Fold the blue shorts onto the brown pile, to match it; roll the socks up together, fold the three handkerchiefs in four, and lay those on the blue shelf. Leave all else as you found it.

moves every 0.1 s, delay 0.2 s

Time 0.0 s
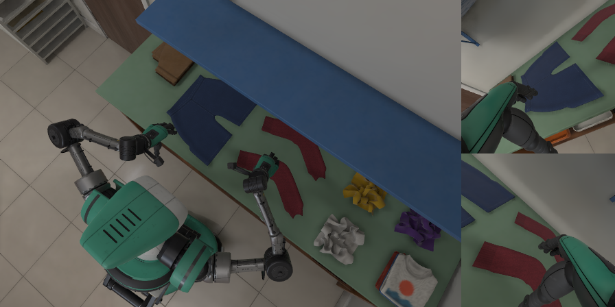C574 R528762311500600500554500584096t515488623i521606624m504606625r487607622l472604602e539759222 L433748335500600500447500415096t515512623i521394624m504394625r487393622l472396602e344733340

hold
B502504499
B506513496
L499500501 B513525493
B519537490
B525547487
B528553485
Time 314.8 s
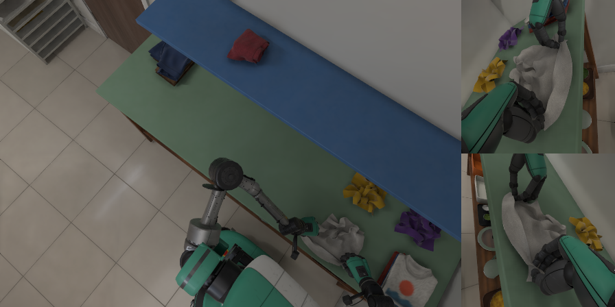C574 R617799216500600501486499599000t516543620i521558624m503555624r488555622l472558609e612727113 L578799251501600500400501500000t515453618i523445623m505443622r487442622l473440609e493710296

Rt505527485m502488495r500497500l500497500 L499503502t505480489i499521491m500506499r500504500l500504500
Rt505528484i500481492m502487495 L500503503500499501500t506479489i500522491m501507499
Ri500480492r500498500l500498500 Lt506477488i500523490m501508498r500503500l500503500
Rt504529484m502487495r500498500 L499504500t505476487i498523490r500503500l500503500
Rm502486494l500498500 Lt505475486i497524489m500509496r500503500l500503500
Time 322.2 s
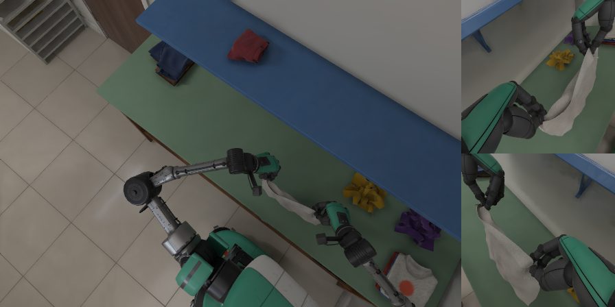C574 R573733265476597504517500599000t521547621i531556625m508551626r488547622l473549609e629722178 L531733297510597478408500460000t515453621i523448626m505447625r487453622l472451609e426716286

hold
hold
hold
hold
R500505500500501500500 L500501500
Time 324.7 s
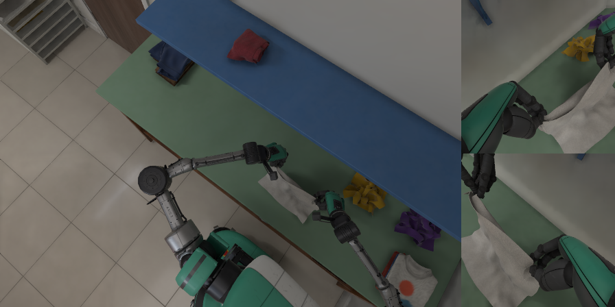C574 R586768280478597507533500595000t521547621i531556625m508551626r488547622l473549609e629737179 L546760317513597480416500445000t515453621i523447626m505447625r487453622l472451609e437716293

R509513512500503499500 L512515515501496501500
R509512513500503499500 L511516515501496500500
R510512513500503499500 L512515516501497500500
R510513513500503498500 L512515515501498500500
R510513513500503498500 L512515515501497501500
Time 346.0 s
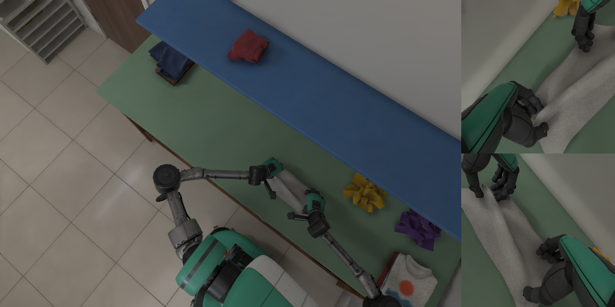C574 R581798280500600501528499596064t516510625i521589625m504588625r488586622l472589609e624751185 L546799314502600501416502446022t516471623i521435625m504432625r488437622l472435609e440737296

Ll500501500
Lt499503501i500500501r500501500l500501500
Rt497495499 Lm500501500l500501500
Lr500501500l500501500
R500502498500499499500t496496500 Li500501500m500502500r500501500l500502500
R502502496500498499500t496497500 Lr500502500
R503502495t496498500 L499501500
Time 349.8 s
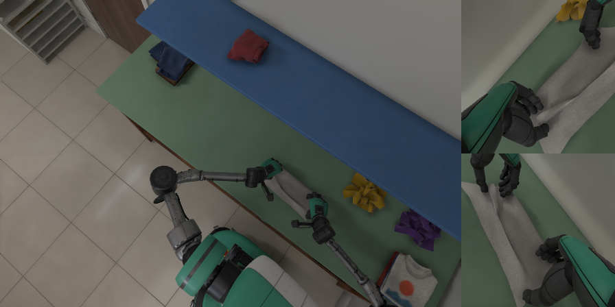C574 R584798276501600504519496598065t515507625i521587625m504587625r487587622l472589609e626750178 L545798314508600505417509446026t516473624i521432625m504432625r488432622l472429609e437737295

L490502492502500497500t498505501
L489502492501500498500t498506501
L489503492
Rt498501499 L490504493t498508502
L492503495t498509502
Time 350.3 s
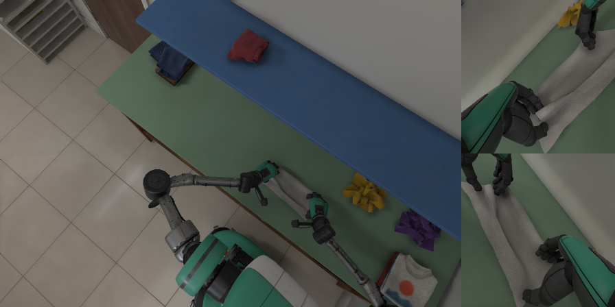C574 R584798276501600504519496598065t515507625i521587625m504587625r487587622l472589609e626750178 L541798311514599509417517446024t516471623i521432625m504432625r488431622l472429609e430737290

L494503497t498511502
Lt497512502
Lt497513502
hold
L498504500t496514501
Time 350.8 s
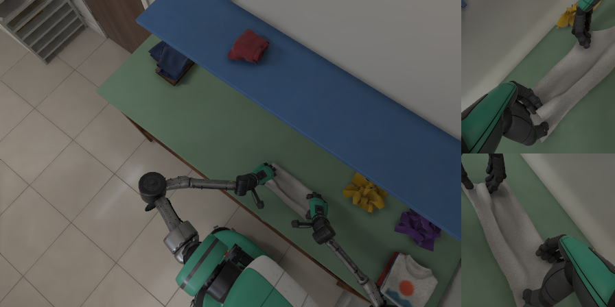C574 R584798276501600504519496598065t515507624i521587625m504587625r487587622l472589609e626750178 L539798309515598509417517446024t516471624i521432625m504432625r488431622l472429609e428737289

L497502499500501500500t496514501
Rt498500501 L496498498501501498500t496514501
L496492497503501497500t496513501
L498485498504502495500t498505500r500501500l500501500
Rt498501500 L502480501503504495500t502489499i500502500m500501500r500505500l500506500
L509480504502505496500t502493499i499500500m500499500r500499500l501500500
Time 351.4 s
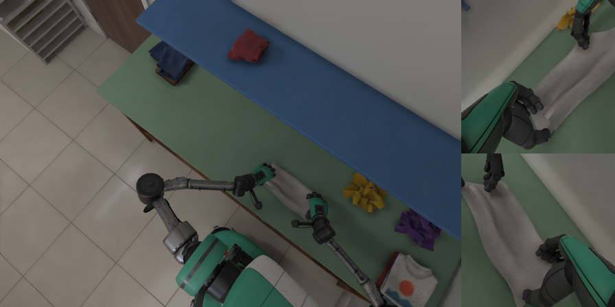C574 R584798276501600504519496598065t515507625i521587625m504587625r487587622l472589609e626750178 L537797308517598511417520447036t513483625i521432625m504432625r488431622l472429609e425736287

L515484508502505497500t502494499i500501500m500501500r500501500l501501500
L518492510501504498500t501498500i500499500m500499500r500497500l500497500
L519498512
L521502512500501500500
L520505512
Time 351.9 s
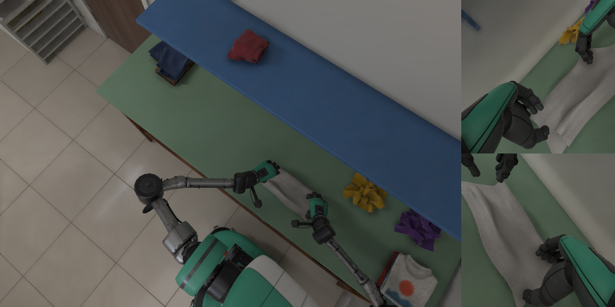C574 R584798276501600504519496598065t515507625i521587625m504587625r487587622l472589609e626750178 L543788311524596513415527455028t515475624i521432625m504432625r488432622l472430609e428736289

L516508509
L511511506
L507514504
L504516503
L502514501
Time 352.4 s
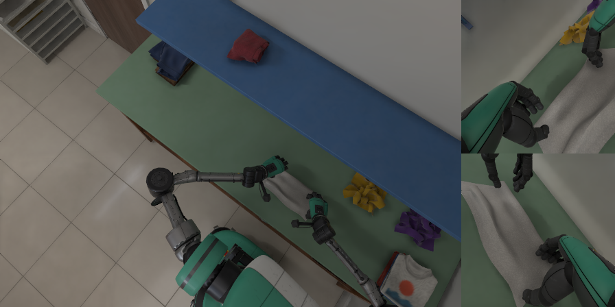C574 R584798276501600504519496598065t515507625i521587625m504587625r487587622l472589609e626750178 L551791316524596513415527455028t515475624i521432625m504431625r488431622l472430609e435738293

L501509500
L501504500
hold
Rt499501499
hold
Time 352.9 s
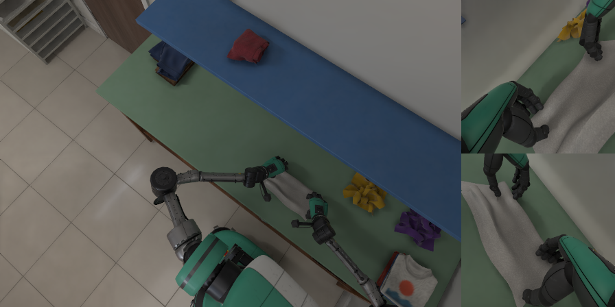C574 R584798276501600504519496598065t515507624i521587625m504587625r487587622l472589609e626750178 L553797317524596513415527455028t515475624i521432625m504431625r488431622l472430609e437740294

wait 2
L501500500
L502500501
Rt498501501 L503500502
L503500504500500499500
L504500506
L504501507
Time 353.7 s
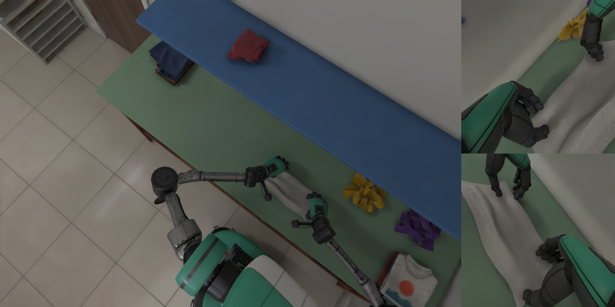C574 R584798276501600504519496598065t515507624i521587625m504587625r487587622l472589609e626750178 L554797317524596513415528455028t515475624i521432625m504431625r488431622l472430609e437740294

L505501508
L505502508
L505501508
L504500508
L504500508t499500500
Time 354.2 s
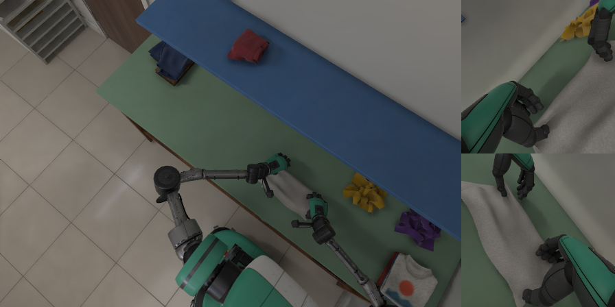C574 R584798276501600504519496598065t515507625i521587625m504587625r487587622l472589609e626750178 L556797321525596513415528455028t515475624i521432625m504431625r488431622l472430609e439741295

L504500506
L503500505
L503500504
L502500503
hold
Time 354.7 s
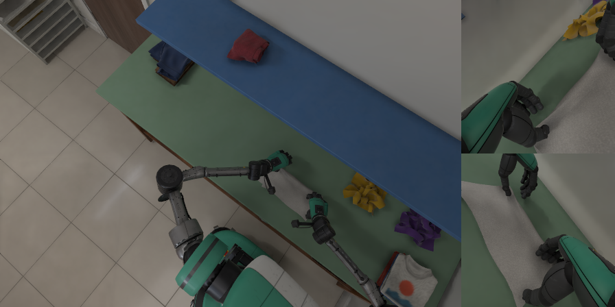C574 R584798276501600504519496598065t515507625i521587625m504587625r487587622l472589609e626750178 L557797324525596513415528455028t515475624i521432625m504431625r488431622l472430609e441741296

hold
hold
L500495498t499499500
L499490496500501500500
L498489491500502500500
L498491486500502501500t501500500
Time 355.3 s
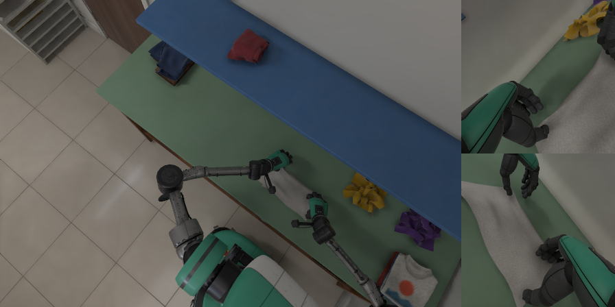C574 R584798276501600504519496598065t515507625i521587625m504587625r487587622l472589609e626750178 L557795324525596513415528456027t514474624i521432625m504431625r488431622l472430609e441740296

L497495480500502501500
Rt498501499 L496498476500501500500
L496500474
L496500473
L496500473
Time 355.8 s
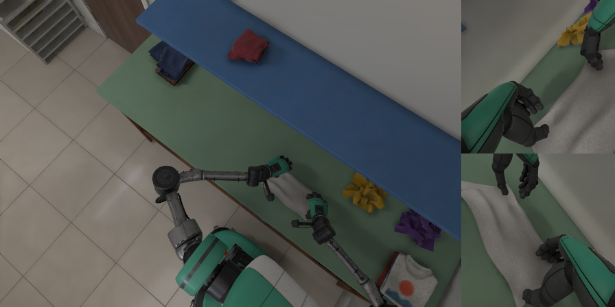C574 R584798276501600504519496598065t515507624i521587625m504587625r487587622l472589609e626750178 L556793315525596512414528458027t515474624i521432625m504431625r488431622l472430609e439740295

L495501475
Rt498501501 L496504480
L497508485
L498509490
L499509493
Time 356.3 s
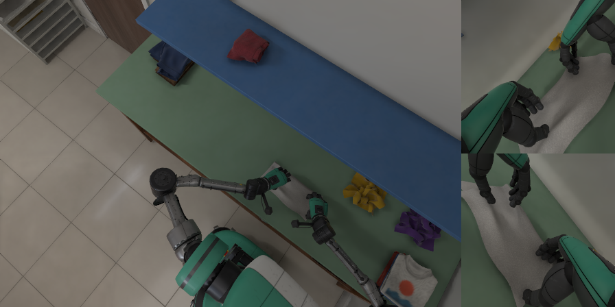C574 R584798276501600504519496598065t515507624i521587625m504587625r487587622l472589609e626750178 L553794303525596513414528457027t515474624i521432625m504431625r488431622l472430609e436741294

hold
hold
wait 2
L501501500
Rt499501500
L500502500
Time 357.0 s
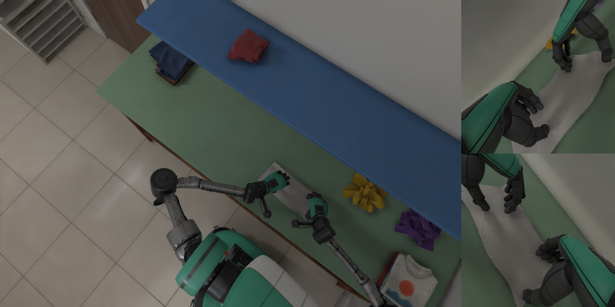C574 R584798276501600504519496598065t515507625i521587625m504587625r487587622l472589609e626750178 L553797300525596512414528458027t515474624i521432625m504431625r488431622l472430609e436742293

L500502500
hold
Lt500501500
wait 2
L501501502
L501501503
L501501505t499501500
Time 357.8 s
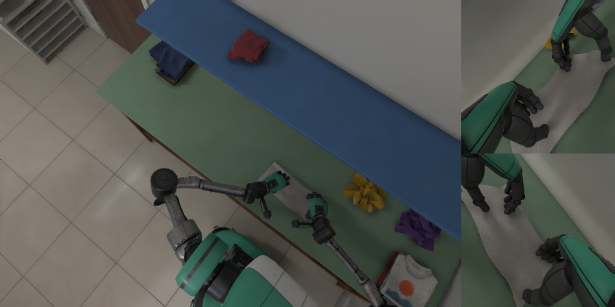C574 R584798276501600504519496598065t515507625i521587625m504587625r487587622l472589609e626750178 L553797300525596512414527458027t515474624i521432625m504431625r488431622l472430609e436743293

Rt498501499 L500501508
L500501510
L500501510
L500501509t498502501
L500501508
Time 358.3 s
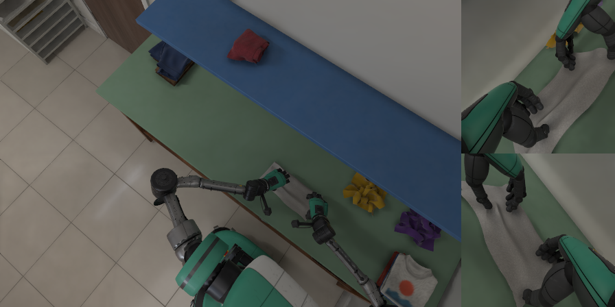C574 R584798276501600504519496598065t515507624i521587625m504587625r487587622l472589609e626750178 L553797304525596512414527458027t516474624i521432625m504431625r488431622l472430609e436742293

Rt498501501 L500501506
L500501505
L500501504
Lt496502500
hold
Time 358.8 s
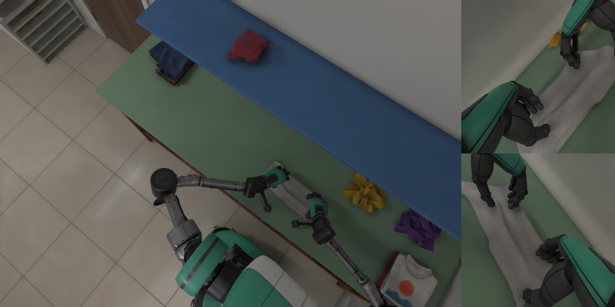C574 R584798276501600504519496598064t515508625i521587625m504587625r487587622l472589609e626750178 L553797306525596512414527457027t517474625i521432625m504431625r488431622l472430609e436742294

Rt498500500 Lt495502500
hold
R501497500t499505500i500494500m500494500r500495500l500496500 L499496502t495509499i500494500m500495500r500495500l500494500
R501489500t500510500i500489500m500489500r500489500l500490500 L499488502t496511499m500494500r500494500
R501481501501498500500t500511500i500489500m500489500r500489500l500490500 L499481501500498500500t499508499
R501478501501494502500t501514498m500497499r500494500 L499479500498493499500t502501500
R501480502500491503500t500499500i500499500m500499500l500500499 L499483498497488499500t503497500
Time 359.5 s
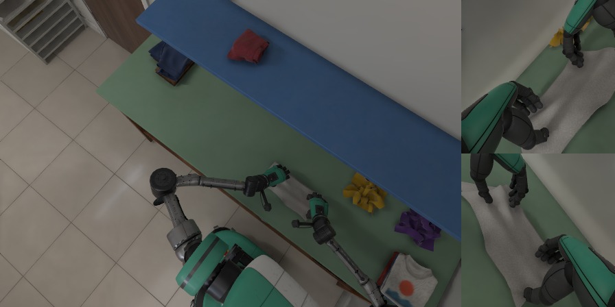C574 R584797276501600504519496598054t514512625i521581625m504581625r487582622l472584610e627749178 L553795307524596512414527457039t512481624i521428625m504428625r488427622l472425609e435741293

R503483504500489504500t500499500i500499500r500498500l500498500 L499486498496485499500t502497501
R504485507500489505500t501512498i500491499m500494500r500494500l500493500 L498489497495483499500
R505486509501489505500t500501500i500499500m500498500r500499500l500498500e502491499 L497490496495483498500
R504488511501488504500 L497491494495483498500t501500500
R505489512501488504500 L496492495496483499500
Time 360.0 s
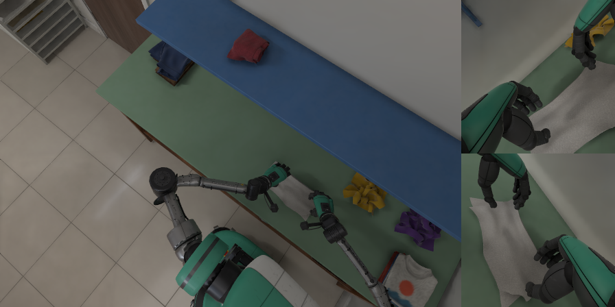C574 R585787277495600504504496600038t515521624i521573625m504575625r488574622l472576609e628745177 L552787306524596512425526439040t514481624i521426625m504426625r488425622l472424609e437740294

R505490513500488505500 L496494495496483499500
R505491513501489505500 L496495494495484499500e512500505
R504493513501489505500 L497495494495484499500e513499506
R504495513501488504500 L497496495495484499500
R503496513500488504500 L497497495495483499500
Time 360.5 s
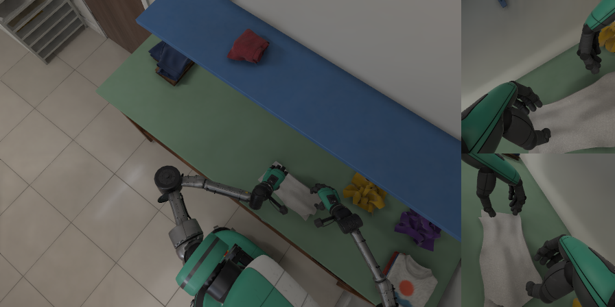C574 R587781284486599504484494598040t515520624i521574625m504574625r487575622l472576609e628743179 L550783303524597510448522417040t515481624i521426625m504426625r488425622l472424609e441742296

R502498512500488504500 L497498495495483499500
R501499511500489504500 L498499495496483499500
R500499510500489502500 L499500496497483500500
R498499510500488501500 L501500496498483500500
R496500511500488500500 L502501495498483500500
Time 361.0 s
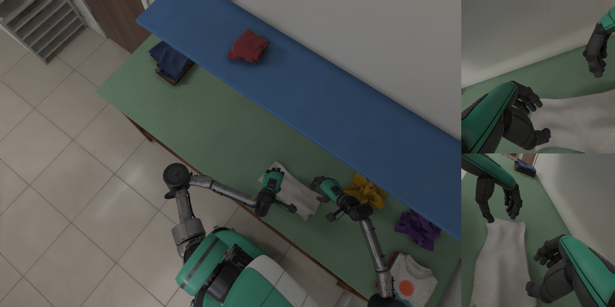C574 R588780290478598500462492592040t515520624i521574625m504574625r487575622l472576609e624745188 L548782301523597509479515403040t515481624i521426625m504426625r488425622l472424609e451744299

R495501511499488499500 L504502494498483500500
R493500511499488499500 L506503493498483500500e532506504
R492500512500488499500 L508504492498483500500e533503503
R492501512500488499500 L509505491498483500500e534494503
R492500512499488499500 L509505490498483500500e534479504
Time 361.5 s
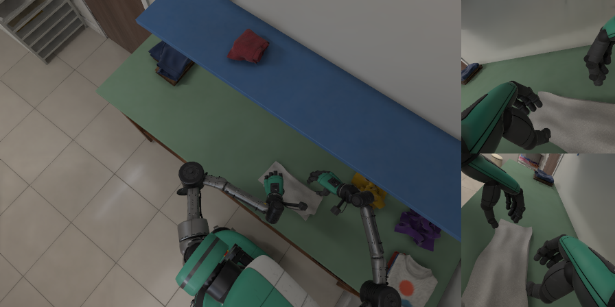C574 R586779295479598495445493583040t515520624i521574625m504574625r487575622l472576609e620746197 L550783298521597512506511401040t515481624i521426625m504426625r488425622l472424609e463747301

R491502512499488499500 L509506490498482500500e535468504
R491502513499488499500 L508507491498482500500e534468501
R492502513500488499500 L508508492498482500500e532474498
R492502513500488499500 L508509492498483500500e530481496
R492502513500488499500 L507509491498483500500e528487495
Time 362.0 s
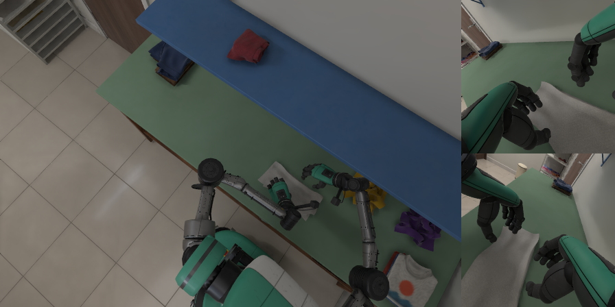C574 R582780302482598489428494569040t515520624i521574625m504574625r487575622l472576609e611744210 L554786293518597515536508407040t515481624i521426625m504426625r488425622l472424609e481737302

R493504512499489499500 L505511491498485500500e524491494
R494506511499492500500 L504514493498489500500e518493495
R496508508 L503516495e512493496
R497510506500499499500 L501517496499498500500e508497497
R499508503 L500512497e504500498
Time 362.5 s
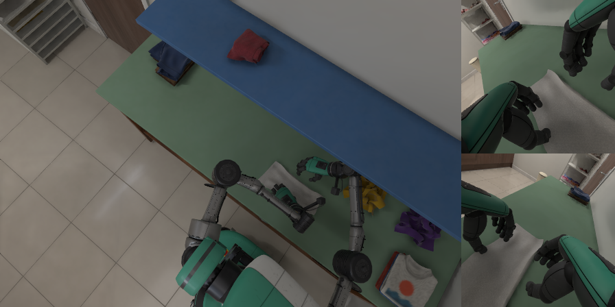C574 R579782308485598485416495554040t515520624i521574625m504574625r487575622l472576609e597740223 L557791289514598517560505420040t515481624i521426625m504426625r488425622l472424609e494730299

L500506498
hold
L500500500
hold
R498500499
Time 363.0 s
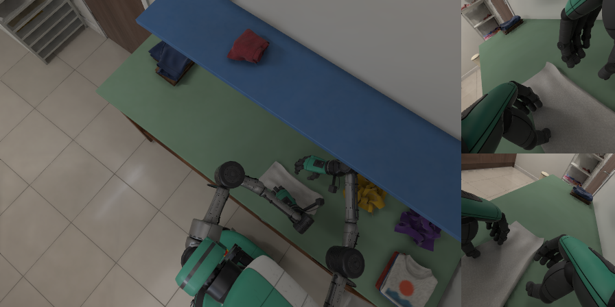C574 R578786309486598485415496553040t515520624i521574625m504574625r487575622l472576609e593740225 L558797288513598516562505421040t515481624i521426625m504426625r488425622l472424609e496730298

R495502495500500501500 L499498498501500499500
R491505491499499501500 L499497497501501499500
R489508487499499502500e518511488 L498497496502501498500
R488511487499499502500e515510489 L498497496502501498500
R491514488498499502500e510511491 L497498496
R493514492 L498498497501501499500
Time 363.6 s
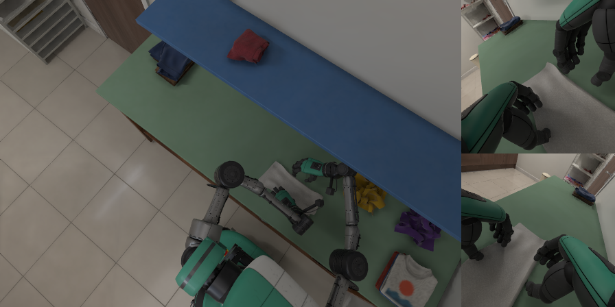C574 R574787306485598484415495552040t515520624i521574625m504574625r487575622l472576609e598743222 L557796287515597518561505421040t515481624i521426625m504426625r488425622l472424609e496730298

R495517494 L498500498
R498514497
R499511498 L499500499
R499507499
hold
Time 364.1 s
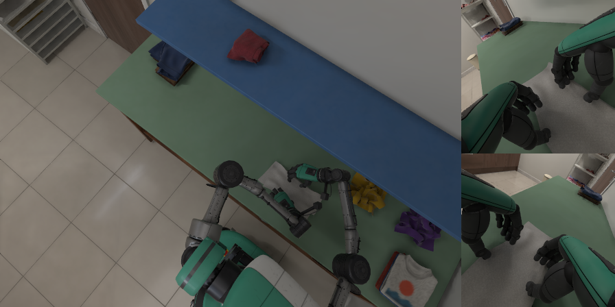C574 R571795302483597482414495551040t515520624i521574625m504574625r487575622l472576609e600748219 L557796286517597519560505420040t515481624i521426625m504426625r488425622l472424609e495730299

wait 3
L500499499
hold
L500499499
hold
hold
R500500500
R500501500
R500502499
R499502499
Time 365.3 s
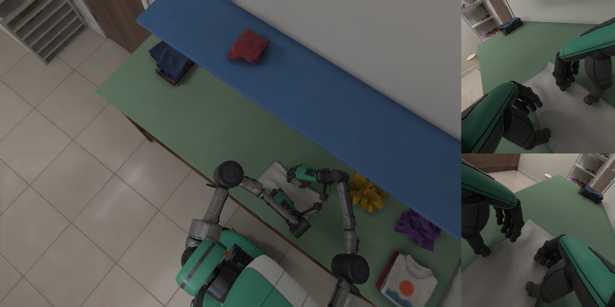C574 R571797302483597482414495551040t515520624i521574625m504574625r487575622l472576609e600749219 L556795286517597519560505420040t515481624i521426625m504426625r488425622l472424609e495730299

R499502499
hold
R500502499
Rr500501500
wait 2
R500502500
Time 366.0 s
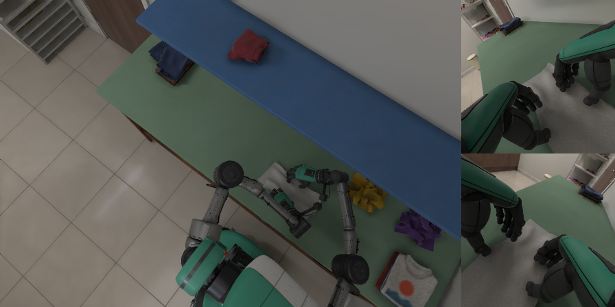C574 R571798302483597483414494551040t515520624i521574625m504574625r487575621l472576609e600750218 L556795286517597519560505420040t515481624i521426625m504426625r488425622l472424609e495730299

R501502501
R502502502
R503502503
R504502504
R505503505
R505503505t499499500
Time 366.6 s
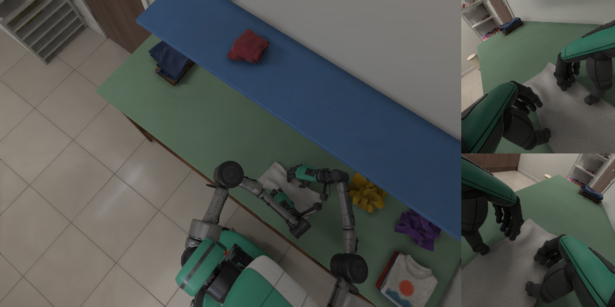C574 R571798303483597482414494551040t516520624i521574625m504574625r488575621l472576609e599749219 L556795286517597519560505420040t515481624i521426625m504426625r488425622l472424609e495730299

R505503505
R505504505m499500501
R505504505r499500500
R505503504t498499500
R504503503
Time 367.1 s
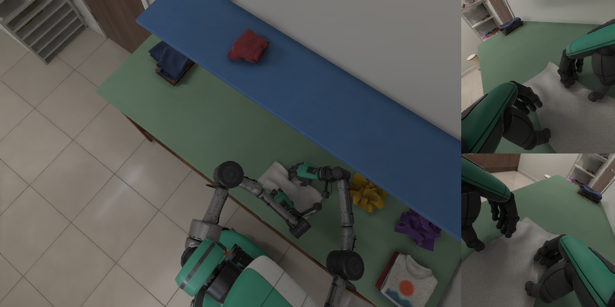C574 R573798305483597482414494551040t516520624i521574625m504574625r488575621l472576609e596748222 L556795286517597519560505420040t515481624i521426625m504426625r488425622l472424609e495730299

R504504502t498499500
hold
hold
R502504501 L503500504499501501500
L505501507499502501500
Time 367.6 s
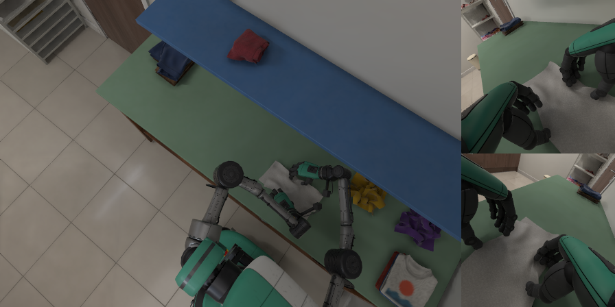C574 R574798306483597482414494551040t515520624i521574625m504574625r487575621l472576609e594747223 L556795286517597519560505420040t515481624i521426625m504426625r488425622l472424609e495730299

Rr500499500 L505502507499503501500
L503503505499502501500
Rm498500500 L502504503499501501500
R502504500 L501506501
Rt498498501
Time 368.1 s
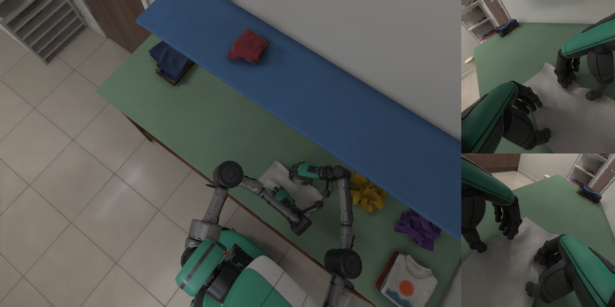C574 R574798306483597482414494551040t515520624i521574625m504574625r487575621l472576609e594747223 L558796288516597517558505418040t515481624i521426625m504426625r488425622l472424609e495730299

L501502501
hold
hold
Rm500501501 L500500500
hold
Rt498497500
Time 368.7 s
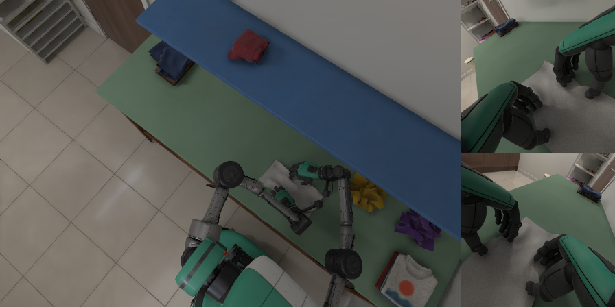C574 R574798306483597482414494551039t515520625i521574625m503574625r487574621l472576609e594747223 L558797288516597517557505418040t515481624i521426625m504426625r488425622l472424609e495730299

L501502501
L501503501
L501504501
Rt497496499m500501501 L501504501
hold
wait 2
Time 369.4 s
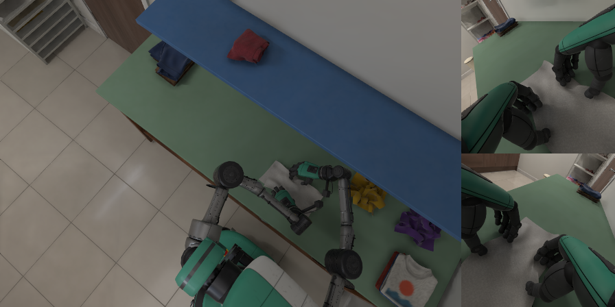C574 R574798306483597483414494551040t515520625i521574625m504574625r487574621l472576609e594747223 L558798288516597517557505418040t515481624i521426625m504425625r488425622l472424609e495731299

Rt499499500
hold
Lm500501501
Rt500500501 Lt500497500i500503500m500503500r500504500l500504500
Lt500495500i500505500m500505500r500506500l500505500
Rm500500501 Lm500505500l500505500
R501504500500500500500 L500504501501500501500i500505500m500505500r500506500l500505500
R501504500500500501500t501500500 Lt501495500i500505500m500505500r500506500l500505500
